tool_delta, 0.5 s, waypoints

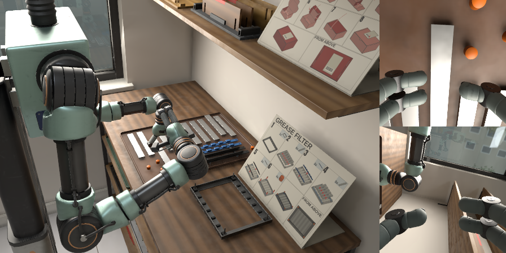R -59 577 954, -35 1 94, -26 -96 -8, 33, tips 0 -26 129, 12 25 131, -12 25 131. L -97 928 1271, 0 100 0, -92 0 -40, 33, tips 0 26 130, 12 -24 130, -12 -24 130. Base. Camera 974, 1 53 85, 100 -2 0

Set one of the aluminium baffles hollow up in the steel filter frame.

R501501500502500500501t500500500i500500500m500500500 L498500542500500499501t500500500i500500500m500500500 B500499500
